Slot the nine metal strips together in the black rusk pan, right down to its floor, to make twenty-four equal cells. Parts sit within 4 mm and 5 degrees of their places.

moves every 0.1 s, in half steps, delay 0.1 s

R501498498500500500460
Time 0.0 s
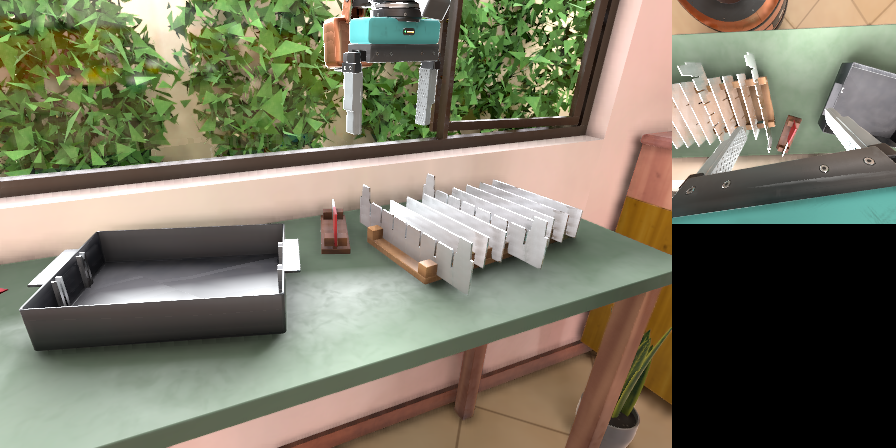C524 R518526386500600500416500445110

R511502506500500500460
R524506515500500500460
R549516532500502500460
R570524550500504500460
R589532562500504500460
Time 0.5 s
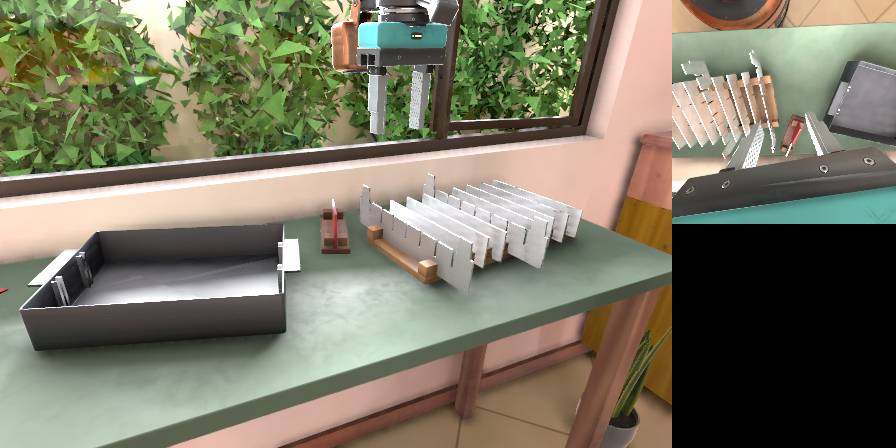C524 R522527389500600500416500445048

R598536570500504500480
R603542574502504501500
R604544575502506501500
R603548574
R601552572501506498500
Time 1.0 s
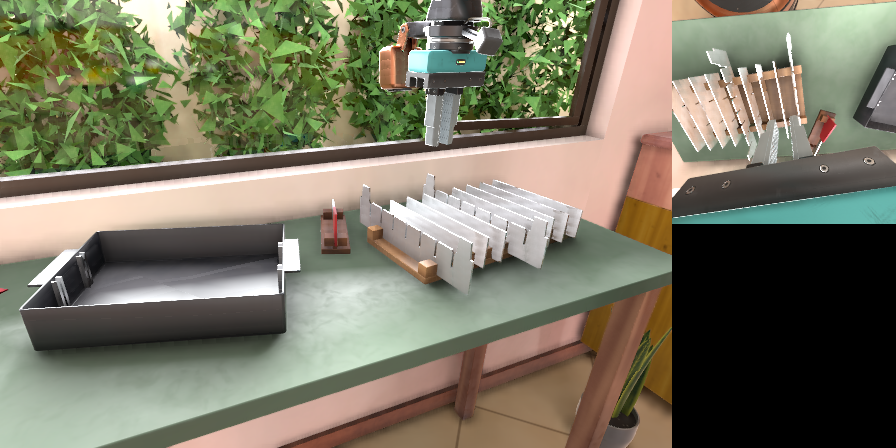C524 R541536404499600499414499448018

R599560571
R596566569501506498500
R586572560
R572578548501504498500
R552572535
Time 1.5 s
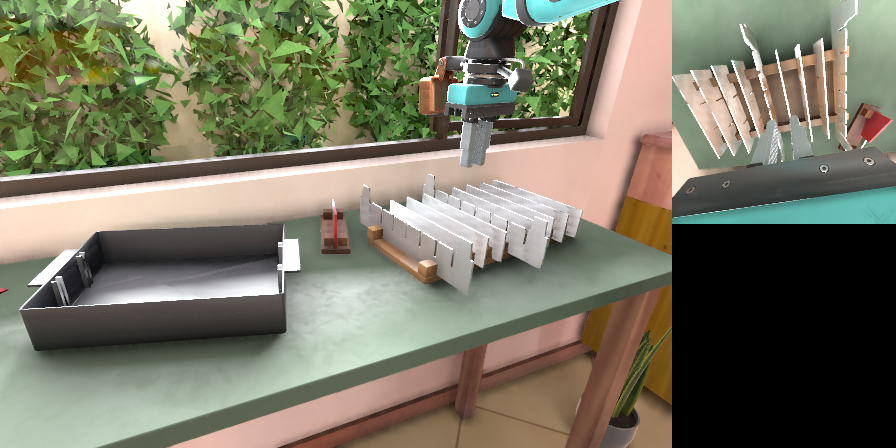C524 R559549418499600499413499451018

R532562521501502498500
R517542511
hold
hold
hold
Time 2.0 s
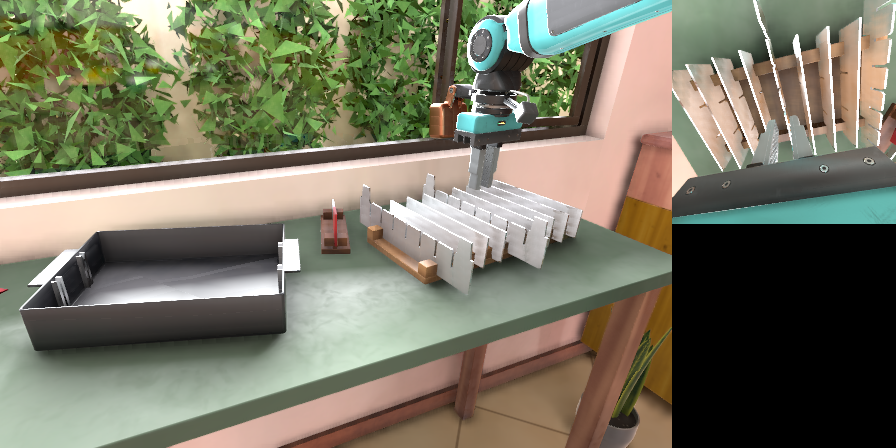C524 R565559422500600500412500452018

hold
hold
hold
R500496497
hold
R501496496
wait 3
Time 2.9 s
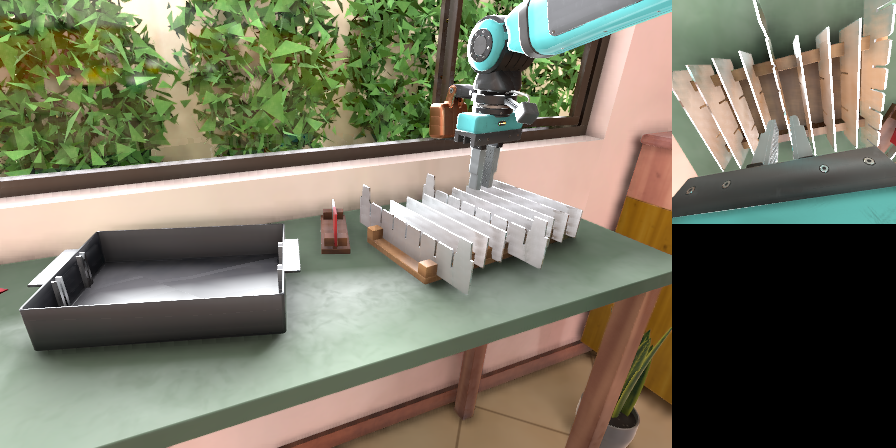C524 R565559421500600500412500452018

R498504499
R498532499
R498566499
R500594497
R500602497
R500582497
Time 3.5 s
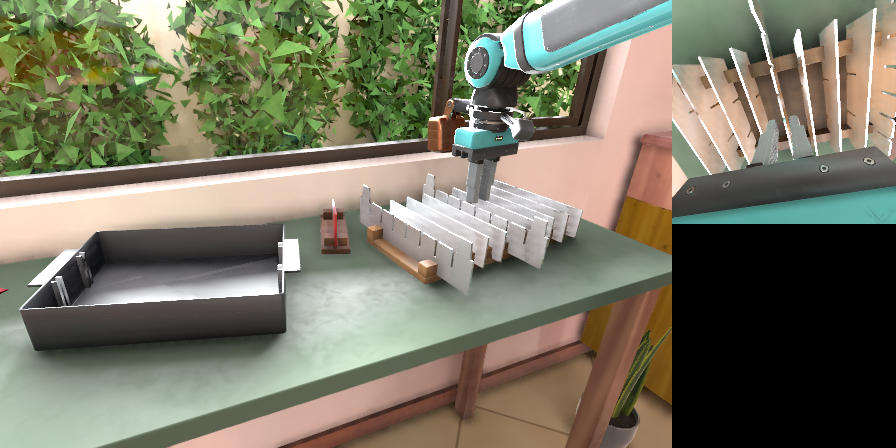C524 R564567421500600500412500452018

R500556497
hold
hold
hold
hold
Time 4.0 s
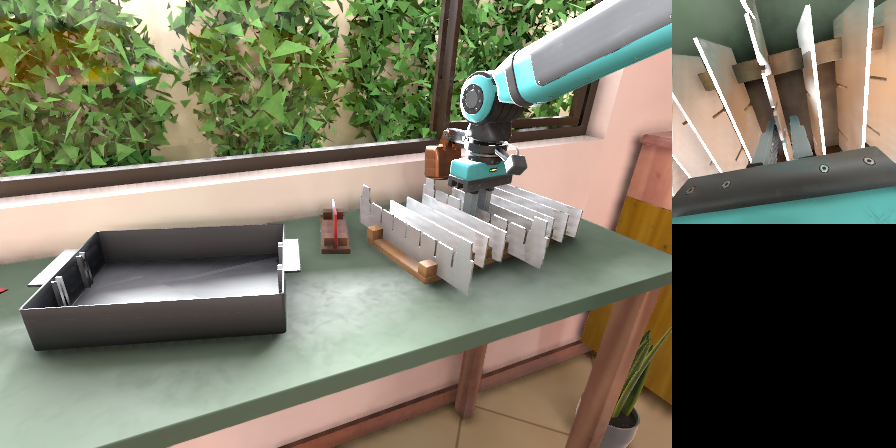C524 R564579421500600500412500452018

R501498498500500500482
hold
hold
hold
R501494498
R501476498
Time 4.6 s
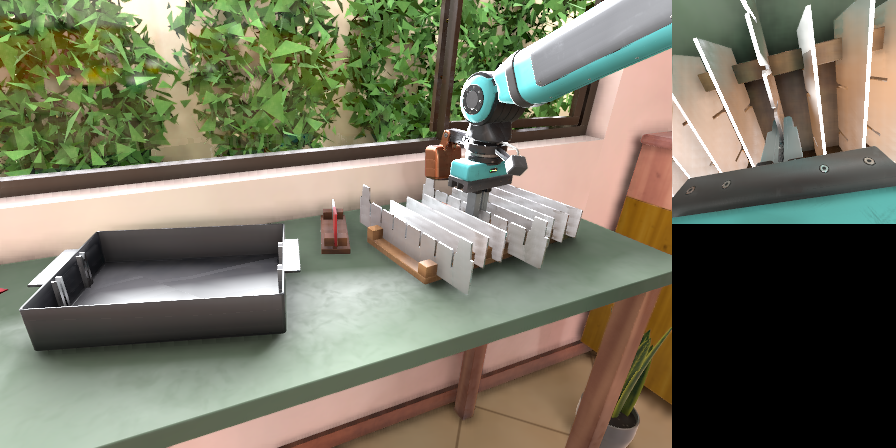C524 R564579421500600500412500452003

R501450498
R498412499
R494382498
R474372491502494501500
R447382483502486501500
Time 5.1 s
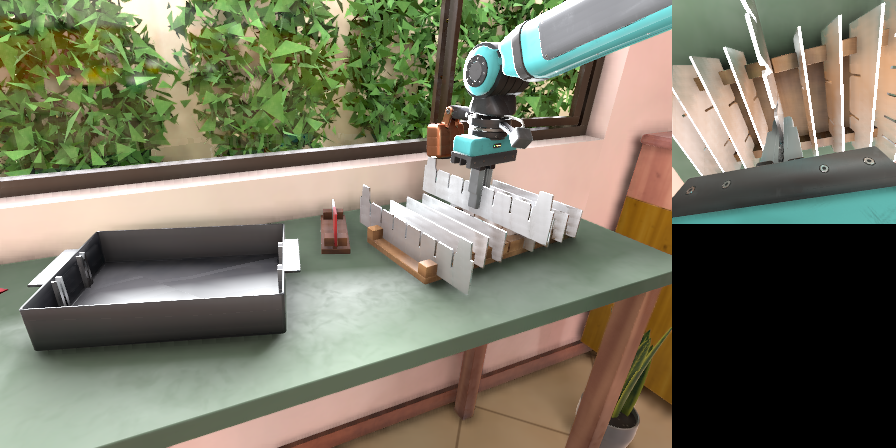C524 R564565421500600500412500452003

R410410471502476501500
R383442463500468500500
R366468458500462500500
R358484456502460501500
R356492455500460503500
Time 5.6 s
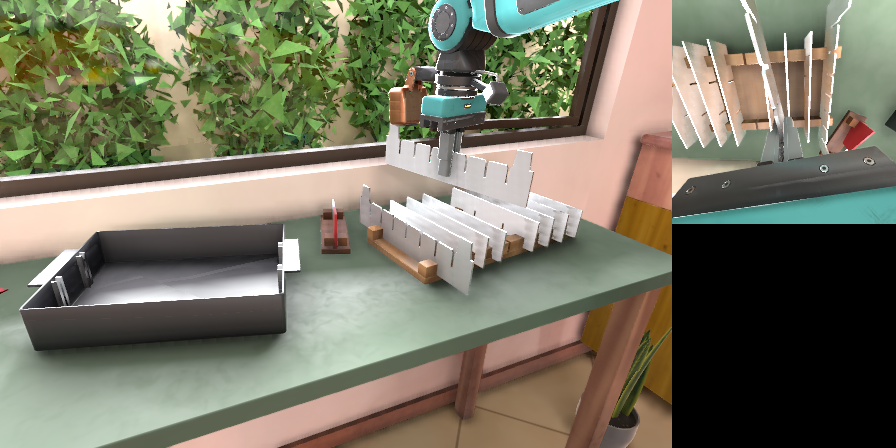C524 R544551415500600501423501437003

R355496453500460503500
R355498453500460503500
R353498455500458503500
R355498453500458503500
R353498455500458503500
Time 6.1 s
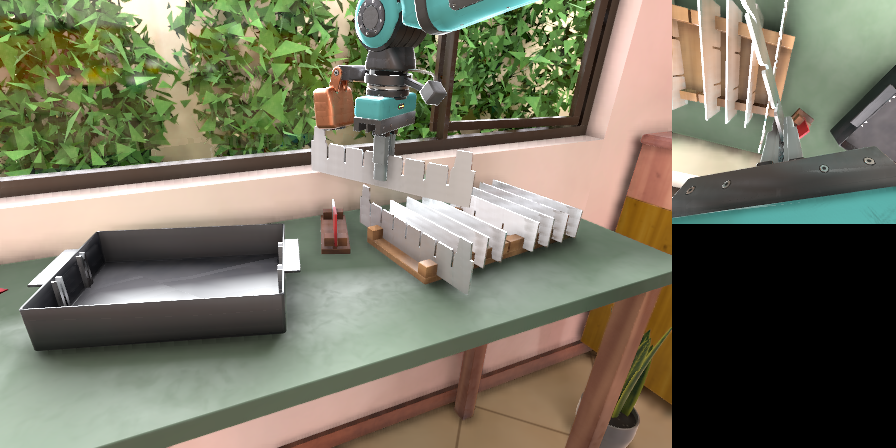C524 R516550406499600501444501417003

R355500453500460503500
R356500455500460503500
R356500455499460504500
R355498456499458504500
R355498456499458504500
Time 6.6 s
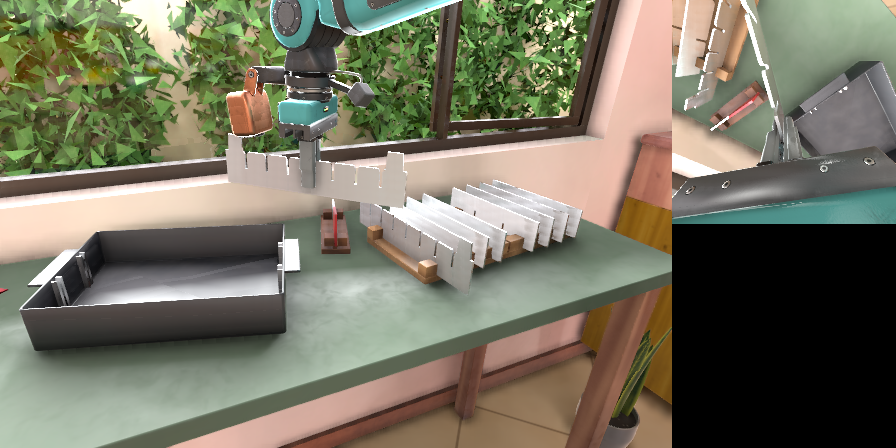C524 R487550397498600501469500405003

R355498456500458503500
R356502455500460503500
R356504455500460503500
R365512457500462503500
R377518461500466503500
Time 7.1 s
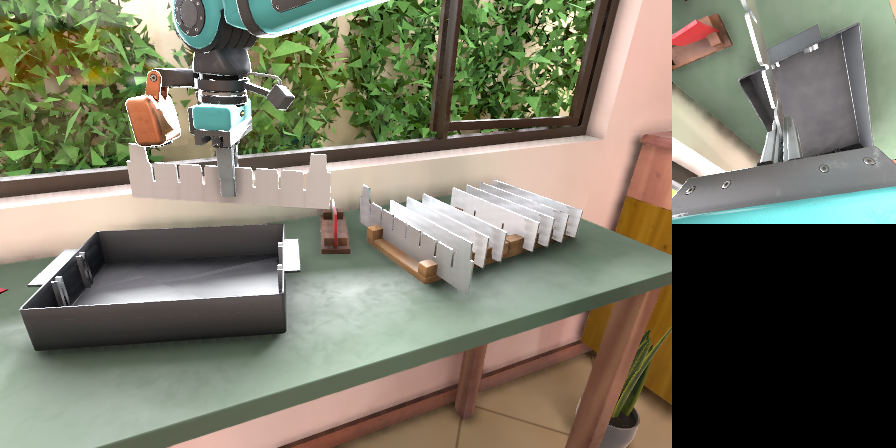C524 R458551388496600500497500400003

R406526472500474503500
R436528481499484502500
R466520491499492502500
R487510494
hold
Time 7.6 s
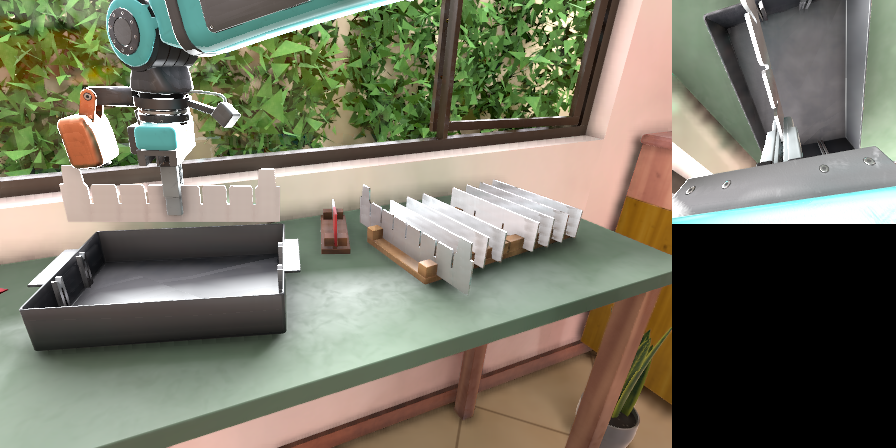C524 R442556383496600499511500401003

hold
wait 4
R504496501
hold
hold
hold
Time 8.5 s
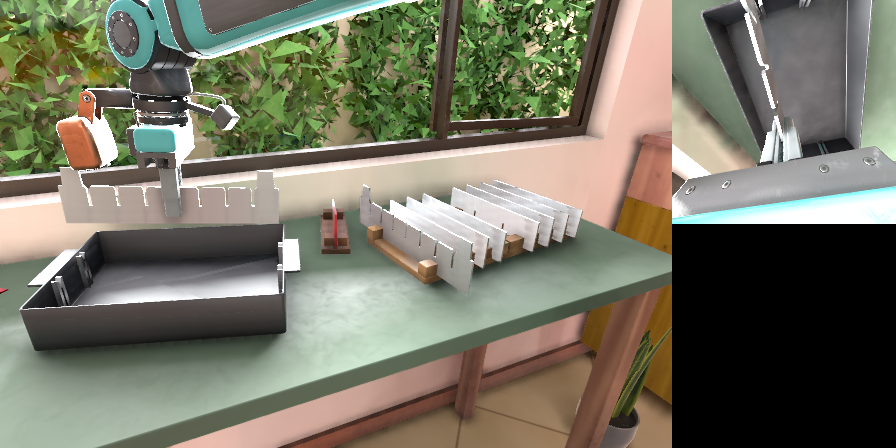C524 R442556383495600499512500401003

hold
R503516500
R503534500
R504546501
R504544501
R507534501
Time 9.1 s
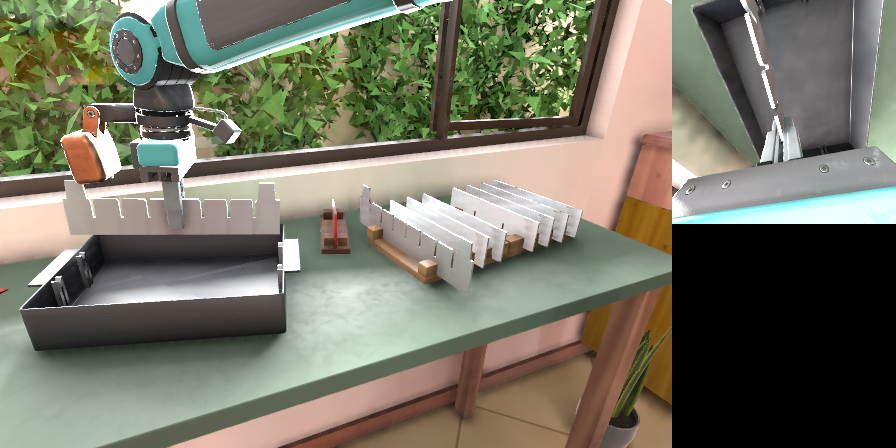C524 R442562383496600499512500401003

R507528501
R506520499500500497500
R503518500502500494500
R501520498501500493500
R501524498501500493500
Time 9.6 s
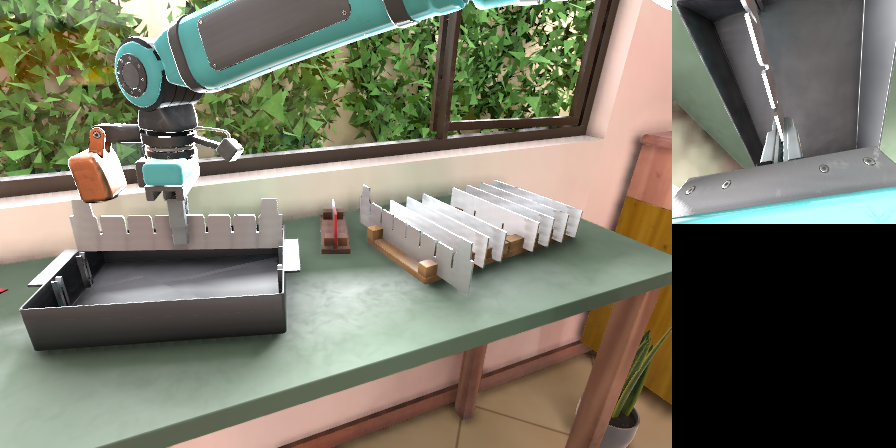C524 R442568383497600500512500401003

R503534500
R503544500
R503550500
R501550498
R501540498
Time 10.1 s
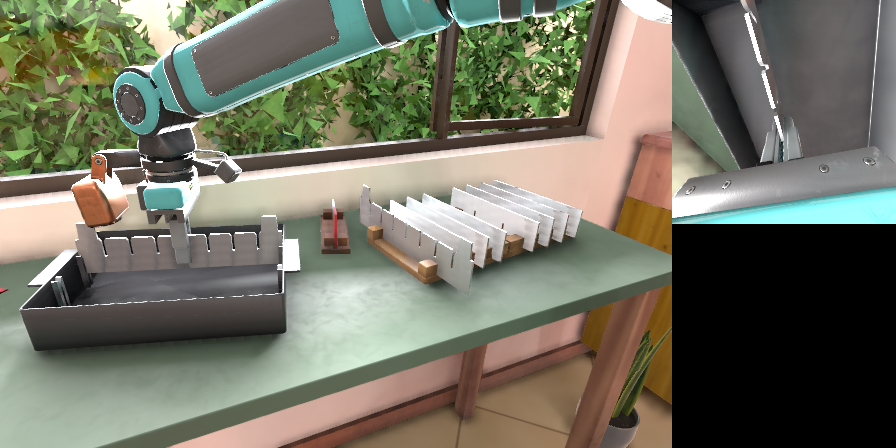C524 R442576383500600500512500401003

R501526498
R503512500
hold
hold
hold
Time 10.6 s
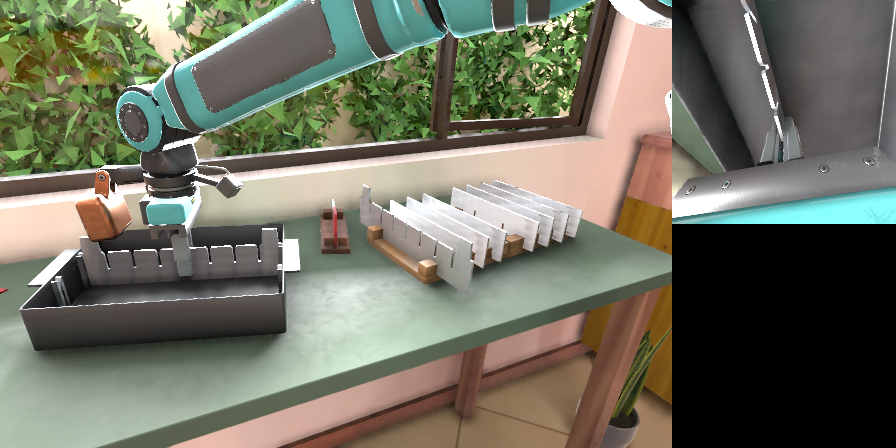C524 R442581383500600500512500401003

R502502501500500500515
R502500501
hold
R501490498
R501474498
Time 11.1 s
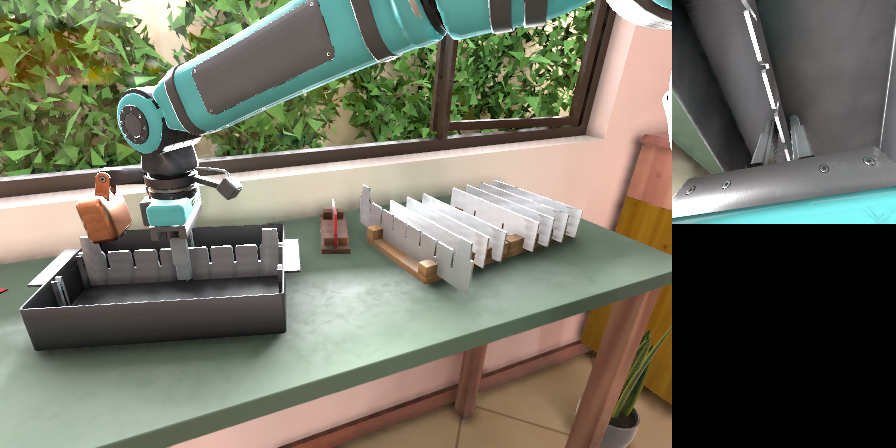C524 R442581383500600500512500401018

R503454500
R506422499
R512398502500502500500
R533390507500512500500
R561398511500526500500
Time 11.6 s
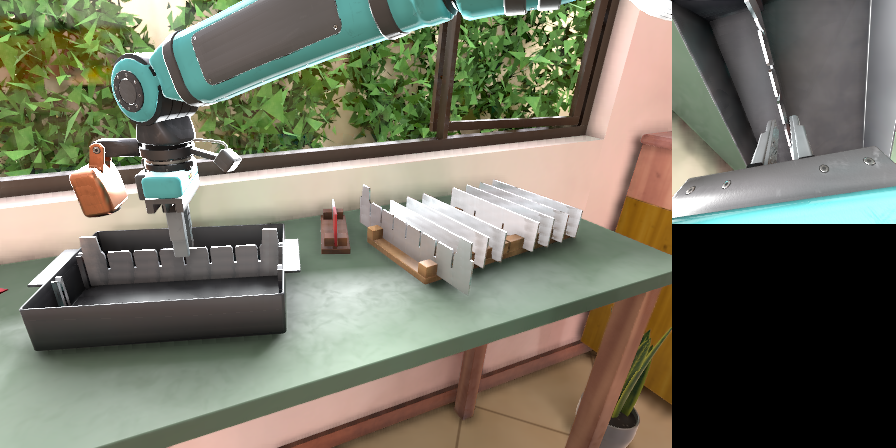C524 R443569383500600500511500401018

R589422518500536500500
R607446521500544500500
R618468524500546500500
R622482525500548500500
R625492524500548500500
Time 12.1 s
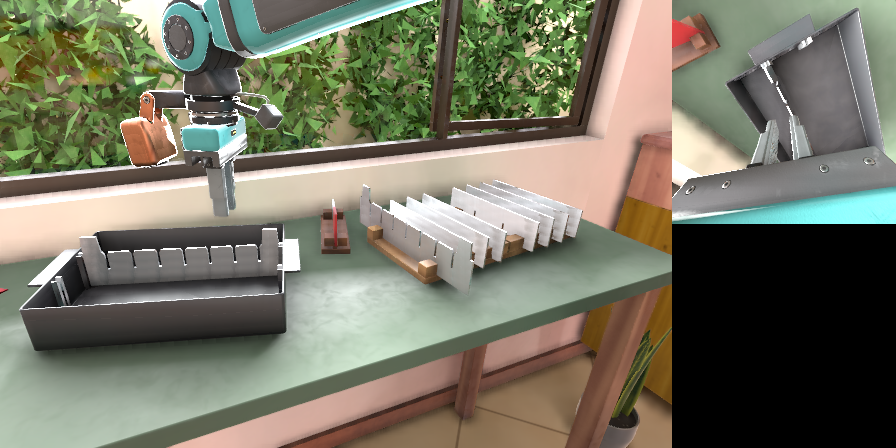C524 R461557387500600500485500401018

R625496524501548498500
R625498524501548498500
R625496524501548498500
R625496524500550500500
R625496524500548500500
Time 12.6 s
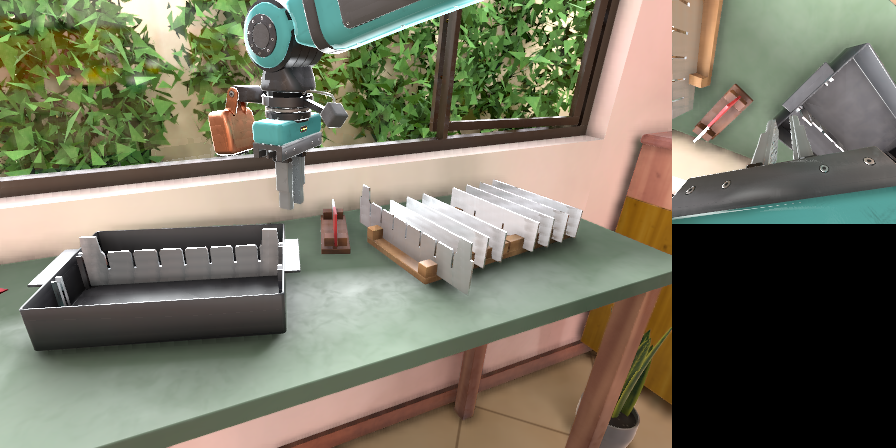C524 R485556393500600500453500412018

R625498524500548500500
R623498526501548498500
R623500526501548498500
R622500525501548498500
R619502522500546500500
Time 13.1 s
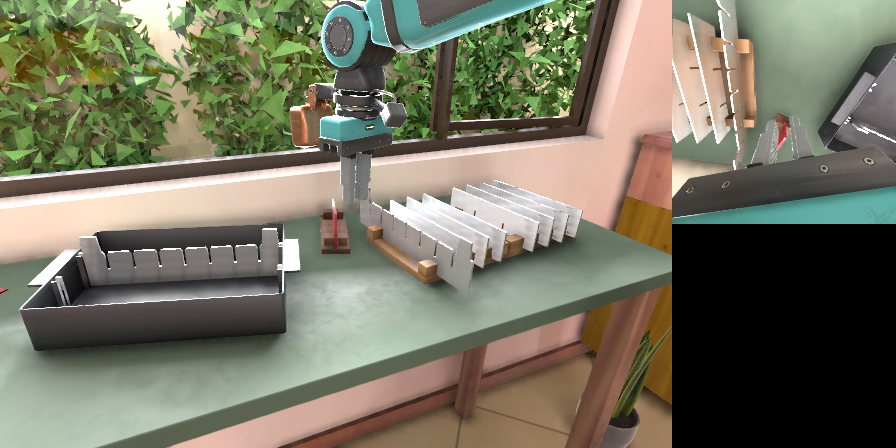C524 R510556398500600500426500433018

R612504522500542500500
R591508518500530500500
R567510513501518498500
R541508507501508498500
hold
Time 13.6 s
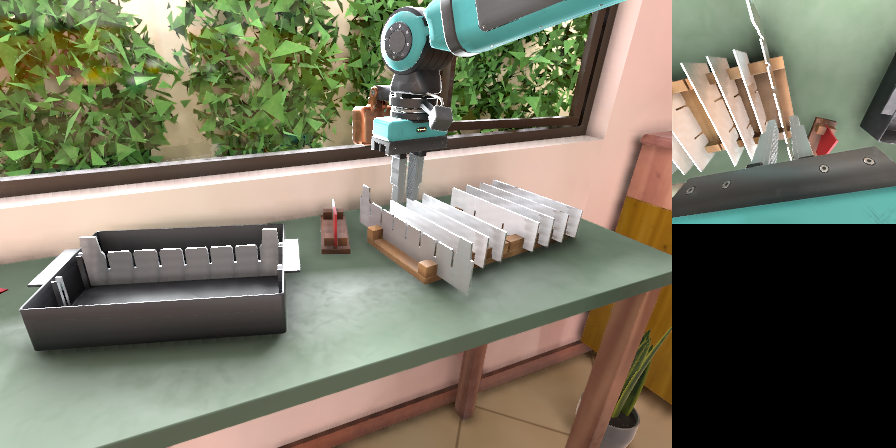C524 R528558402499600500413499452018

hold
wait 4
R500498497
hold
R500500497
hold
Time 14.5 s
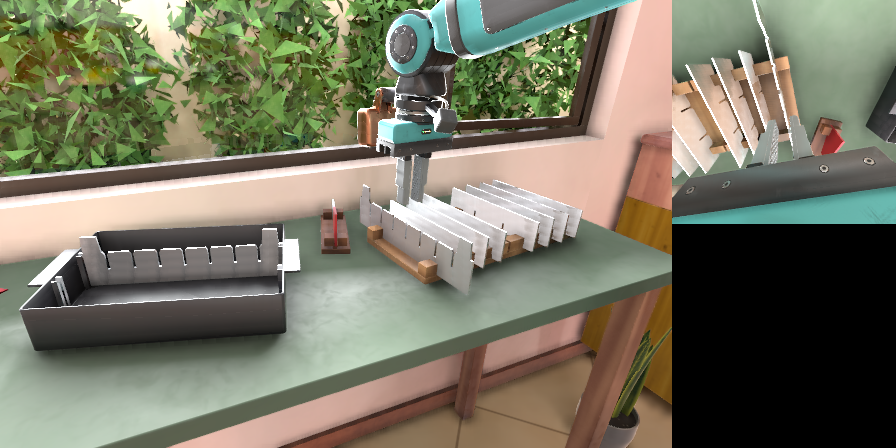C524 R530558403500600500412500452018

hold
hold
R500532500
R500568500
R500598500
R501604498
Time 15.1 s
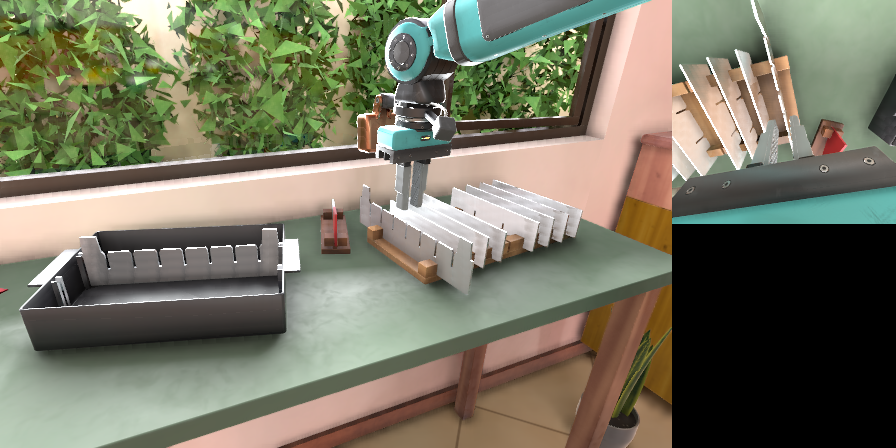C524 R530563403500600500412500452018

R503582497
R503554497
R501526498
R501512498
hold
